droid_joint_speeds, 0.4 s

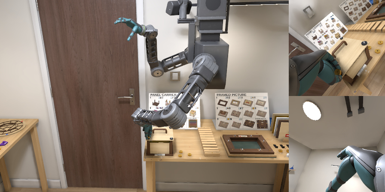R joints 61 7 -34 119 19 -56 50, 503 92 834, 53 77 -34, 48 6 88, 96, tips 15 -12 123, 21 106 124, 4 106 125, -13 107 122. L joints 40 45 -76 99 87 -53 -68, 376 105 145, 2 1 -100, 28 96 1, 16, tips 16 -32 124, 24 -62 125, 6 -63 125, -10 -43 56. Torso joints 654. Base. Camera 210 1599 992, 11 -93 -35, -99 -11 -3

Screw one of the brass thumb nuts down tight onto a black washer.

[0.00, 0.00, 0.00, 0.00, 0.00, 0.00, 0.00, 0.00, 0.000, 0.000, 0.000, 0.000, 0.000, 0.000, 0.000, 0.000, 0.000, 0.000, 0.000, 0.000, 0.36, -0.58, -0.24, -0.60, 0.15, -1.20, -1.67, 0.99, -0.002, 0.002, 0.000, 0.000, 0.000, 0.000, -0.001, -0.002, 0.002, 0.000, 0.000, 0.000, 0.000, 0.000, 0.000, 0.000]
